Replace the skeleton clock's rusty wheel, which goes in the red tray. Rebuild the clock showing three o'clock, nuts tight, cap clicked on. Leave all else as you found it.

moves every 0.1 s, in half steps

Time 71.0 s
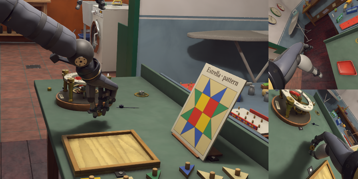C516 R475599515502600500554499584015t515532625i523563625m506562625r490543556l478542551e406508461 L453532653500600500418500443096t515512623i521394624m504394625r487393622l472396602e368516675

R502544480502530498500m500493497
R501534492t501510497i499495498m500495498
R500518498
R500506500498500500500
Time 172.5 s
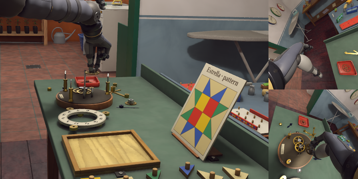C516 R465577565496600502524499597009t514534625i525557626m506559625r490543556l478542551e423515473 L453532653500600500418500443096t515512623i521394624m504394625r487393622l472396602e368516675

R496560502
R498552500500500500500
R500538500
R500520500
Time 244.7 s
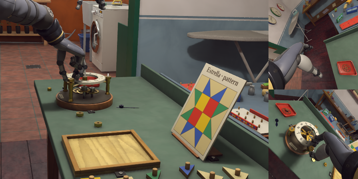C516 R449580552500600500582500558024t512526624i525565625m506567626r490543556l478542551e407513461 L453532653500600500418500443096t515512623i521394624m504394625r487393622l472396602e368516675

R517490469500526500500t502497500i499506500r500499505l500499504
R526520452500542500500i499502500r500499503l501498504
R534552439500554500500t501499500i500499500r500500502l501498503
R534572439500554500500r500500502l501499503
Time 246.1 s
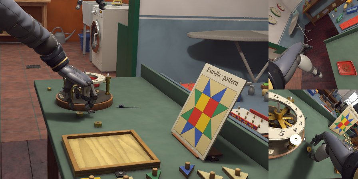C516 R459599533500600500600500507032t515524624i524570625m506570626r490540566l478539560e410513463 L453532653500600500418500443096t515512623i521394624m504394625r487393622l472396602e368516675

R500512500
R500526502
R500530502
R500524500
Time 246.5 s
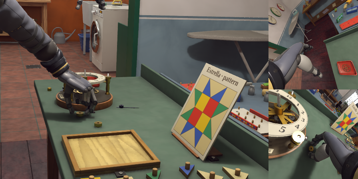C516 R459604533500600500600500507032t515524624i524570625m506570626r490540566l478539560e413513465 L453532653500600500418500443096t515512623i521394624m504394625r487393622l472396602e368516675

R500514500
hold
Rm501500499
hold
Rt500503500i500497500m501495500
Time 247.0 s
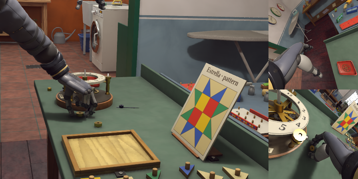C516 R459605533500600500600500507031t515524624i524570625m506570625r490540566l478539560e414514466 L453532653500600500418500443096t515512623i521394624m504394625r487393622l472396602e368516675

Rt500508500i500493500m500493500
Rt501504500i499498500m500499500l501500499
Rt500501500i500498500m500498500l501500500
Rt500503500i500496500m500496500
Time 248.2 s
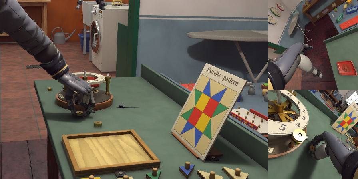C516 R459605533500600500600500507016t515531624i524563625m506561625r490540563l479539557e414513465 L453532653500600500418500443096t515512623i521394624m504394625r487393622l472396602e368516675

R500470500l501501498
R500470502t501511497r500500497l501501498
R500482500
Rr500501497l500500498
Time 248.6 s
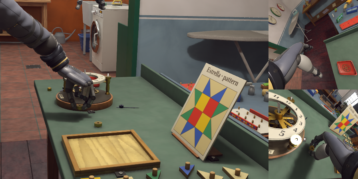C516 R459599533500600500600500507016t515531624i524562625m507561625r490540559l479541554e411513463 L453532653500600500418500443096t515512623i521394624m504394625r487393622l472396602e368516675

hold
Rr500501498l500500498
hold
hold
Rr499501499l500501499
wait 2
R498484502500498500500r500502499
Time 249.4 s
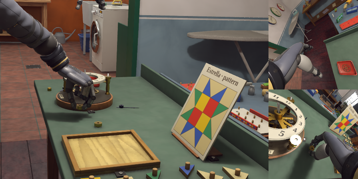C516 R459599533500600500600500507016t515531624i524562625m507561625r490542556l478541551e411513463 L453532653500600500418500443096t515512623i521394624m504394625r487393622l472396602e368516675

R498464504500492500500
R495440512500468500500
R490424521500444500500
R488432525500430500500t501513496e456484478 Le500502500
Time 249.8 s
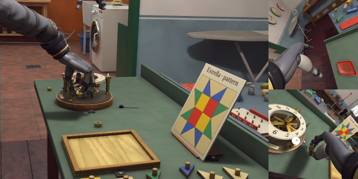C516 R458587536500600500596500529016t515531624i524562625m507561625r490543556l478542551e403512459 L453532653500600500418500443096t515512623i521394624m504394625r487393622l472396602e368516675

R488450527500424500500i499493498m499494497e475484486
R490464527500424500500t501516495i499491497m499493497
R492470527500424500500
R490476527500424500500
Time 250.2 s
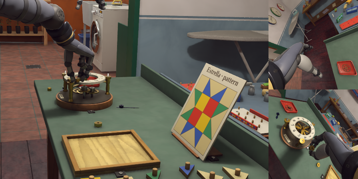C516 R455578542499600499565501576015t515532624i524562625m506561625r490543556l478542551e400509457 L453532653500600500418500443096t515512623i521394624m504394625r487393622l472396602e368516675

R487480529502422500500m500493497
R485484531502420500500
R485484531500414500500
R485486535500406500500
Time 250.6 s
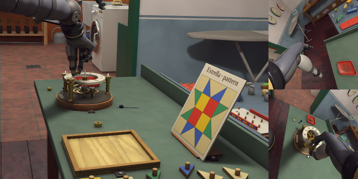C516 R452574548500600500510500599015t515532624i524562625m506561625r490543556l478542551e408510461 L453532653500600500418500443096t515512623i521394624m504394625r487393622l472396602e368516675

R485488537500400500500
R485490539500400500500
R485490539500400500500
R483494537500400500500
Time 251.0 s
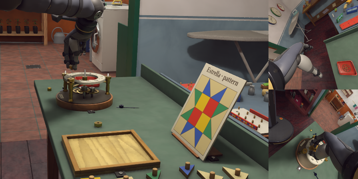C516 R449572556500600500440500580015t515532624i524562625m506561625r490543556l478542551e424512474 L453532653500600500418500443096t515512623i521394624m504394625r487393622l472396602e368516675

R485496537500400500500e574504589
R485498537500400500500e568498594
R485498537500400500500e558502595
R483500537500400500500e550502597
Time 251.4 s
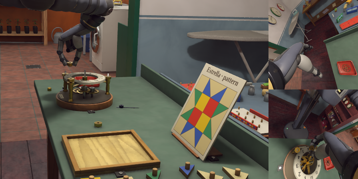C516 R446572564500600501401500516015t515532624i524562625m506561625r490543556l478542551e439513494 L453532653500600500418500443096t515512623i521394624m504394625r487393622l472396602e368517675

R483502537498400500500e542500598
R485504535498402500500e534502597
R485508537500402500500e526496593
R485510537502400500500e518472588 Le500502500
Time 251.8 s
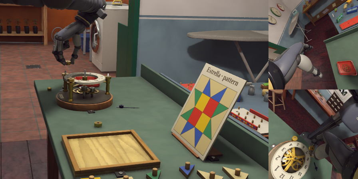C516 R442573572500600500417500444015t515532624i524562625m506561625r490543556l478542551e446512515 L453532653500600500418500443096t515512623i521394624m504394625r487393622l472396602e368517675

R485510535500404500500e513452585
R485512533500412500500e506454573
R488518525500430500500e501464560
R493522513500458500500e501488538
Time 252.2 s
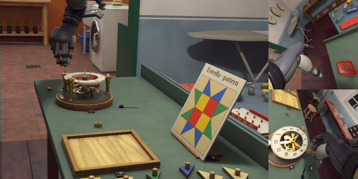C516 R439576579499600500468500405015t515532624i524562625m506561625r490543556l478542551e448503531 L453532653500600500418500443096t515512623i521394624m504394625r487393622l472396602e368517675

R497520506500482500500e501500516
R498514502502494500500
hold
R500498500
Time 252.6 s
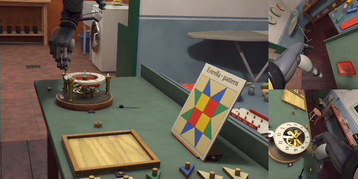C516 R439579580499600500476500403015t515532624i524562625m506561625r490543556l478542551e448504533 L453532653500600500418500443096t515512623i521394624m504394625r487393622l472396602e368517675

hold
hold
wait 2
R500500500
R500504498
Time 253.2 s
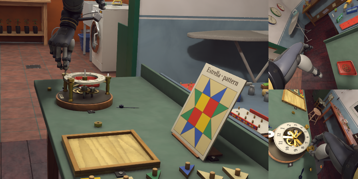C516 R439579580499600501476500403015t515532624i524562625m506561625r490543556l478542551e448504533 L453532653500600500418500443096t515512623i521394624m504394625r487393622l472396602e368517675

R502506498498500498500
R502508500
R500510500
R498510500
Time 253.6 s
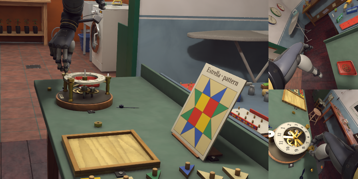C516 R440581580500600500476500403015t515532624i524562625m506561625r490543556l478542551e448505534 L453532653500600500418500443096t515512623i521394624m504394625r487393622l472396602e368517675

R500508500
R500506500
R500506500t503516495
hold
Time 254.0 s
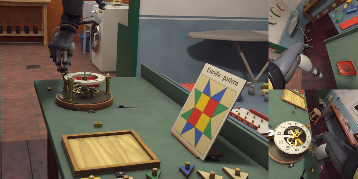C516 R439582580500600500476500403015t515532624i524561625m506561625r490543556l478542551e448505534 L453532653500600500418500443096t515512623i521394624m504394625r487393622l472396602e368517675

hold
R500504500500524500500
R500504500500550500500
R500502498502572500500e500510474
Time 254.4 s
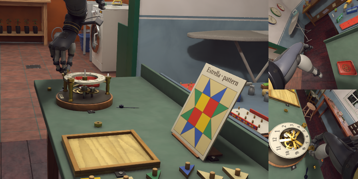C516 R439582580500600500453500412015t515532624i524561625m506561625r490543556l478542551e448507532 L453532653500600500418500443096t515512623i521394624m504394625r487393622l472396602e368517675

R500502498502588500500
R500504500500594500500e498512456
R500504500500592500500
R500502500502580500500e495506447 Le500502500
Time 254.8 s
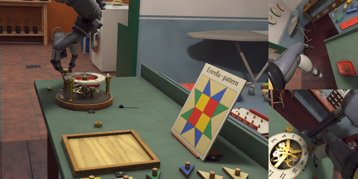C516 R439582580501600500408501460015t515531624i524561625m506561625r490543556l478542551e447509523 L453532653500600500418500443096t515512623i521394624m504394625r487393622l472396602e368516675

R500502498502562502500
R500502500500536502500
hold
hold
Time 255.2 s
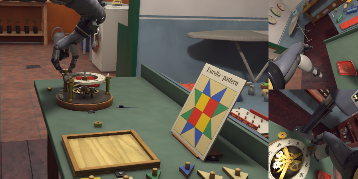C516 R439582580500600499402500481015t515531624i524561625m506561625r490543556l478542551e447509517 L453532653500600500418500443096t515512623i521394624m504394625r487393622l472396602e368517675

R500500498t501512496i498494498m500495498
Rt500504499i499498500m500498500
R500500498t500499500i500501500m500501500
R499500494t500498500i501502500m500502500
R494500477t500497500i501503500m500503500
R487500461t501497500i500505500m500504500
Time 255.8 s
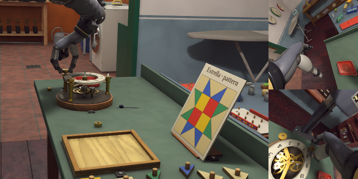C516 R439582578500600500402500481021t514527624i525564625m506563625r490543556l478542551e446509515 L453532653500600500418500443096t515512623i521394624m504394625r487393622l472396602e368517675

R473500461t502496500i500506500m500507500r500498504l500499501
R462500477t501496500i499505500r500499503l501498505e492494473
R465500505r500498507l500499504e500494500
R475500530t499499500r500499504l500499503e506500521
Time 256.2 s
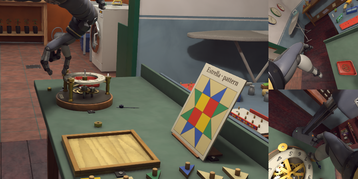C516 R433582573500600500402500481031t516524624i524570625m506570625r490542560l479540555e445508510 L453532652500600500418500443096t515512623i521394624m504394625r487393622l472396602e368517675

R485500535500500500500r500500504l500500502e507500529
R493500532r500500502
R506500529t493497500r500500502l501500502
R516502525t492493501r500500502
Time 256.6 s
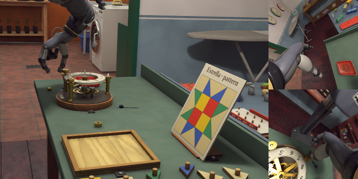C516 R430582579500600499402500481024t519531623i524570625m506570625r490541564l478540557e446509515 L453532652500600500418500443096t515512623i521394624m504394625r487393622l472396602e368517675

R525502516t492490502r500500502l500500502
R530502505t495487502r500499501
R529504491t499486502r500499501
R522504480t503488502
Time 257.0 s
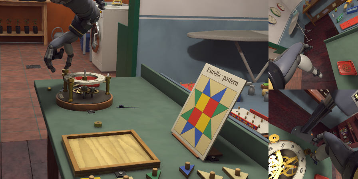C516 R435582581500600500402500481032t508523624i524570625m506570625r490540566l478540559e447509517 L453532653500600500418500443096t515512623i521394624m504394625r487393622l472396602e368516675

R510502475t505493501l501499501
R498500474t507497501
R486498481t506502500
R479498488t505504500
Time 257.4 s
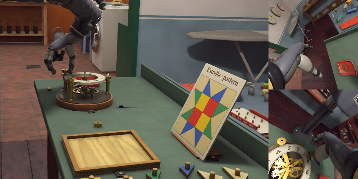C516 R435582576500600500402500481042t514514625i524570625m506570625r490540566l479539560e446509512 L453532653500600500418500443096t515512623i521394624m504394625r487393622l472396602e368516675

R476500498t503508500
R477500508t501510499e501496506
R482498519t498511499e504496518
R488500527t495511498e506500525
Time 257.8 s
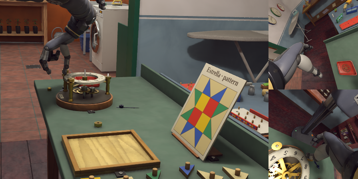C516 R431582576500600499402500481035t524520625i524570625m506570625r490540566l479539560e446509512 L453532652500600500417500444096t515512623i521394624m504394625r487393622l472396602e368516675

R499500530t492508499e506498527
R513500529t490502500
R524500520t490496501
R530500507t491491501 L502500502
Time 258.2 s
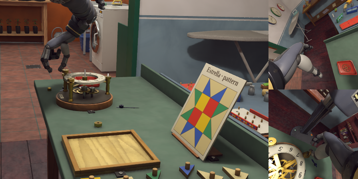C516 R432582581500600500402500481019t515536622i524570625m506570625r490540566l479539560e446509517 L453532653500600500418500443096t515512623i521394624m504394625r487393622l472396602e368517675

R529502491t494487502 L502500498
R522502482t499484503
R512502475t505485503
R502502472t509489502
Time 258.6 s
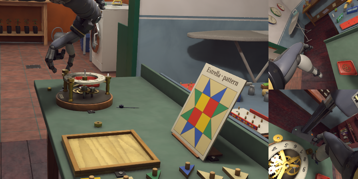C516 R436582579500600500402500480035t504521624i524570625m506570625r490540566l479539560e446509515 L453532653500600500418500443096t515512623i521394624m504394625r487393622l472396602e368517675

R490502475t512496501
R479502484t511502501
R474502496t510507500
R475500508t506510500
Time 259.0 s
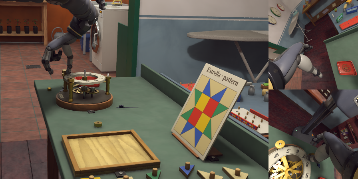C516 R433582575500600500402500481043t518512625i524570625m506570625r490540566l479539560e445509511 L453532652500600500418500443096t515512623i521394624m504394625r487393622l472396602e368517675

R482500519t501512499
R490500525t497512499
R502500528t495509499
R511500529t489504500e506494527
